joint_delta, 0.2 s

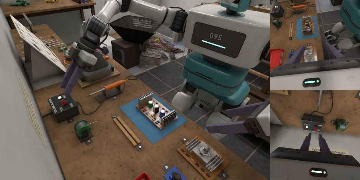R joints 116 43 -116 86 -103 58 -124, 678 -290 126, 63 -8 -78, 12 99 0, 33. L joints 111 69 -102 108 -47 74 -61, 402 190 132, -6 -64 -77, -99 10 -1, 94. Torso joints 196. Base. Camera 822 253 517, -53 -57 -63, -73 68 0

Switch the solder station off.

R462460502410515466459500 L503508503496503515495500 B500500500
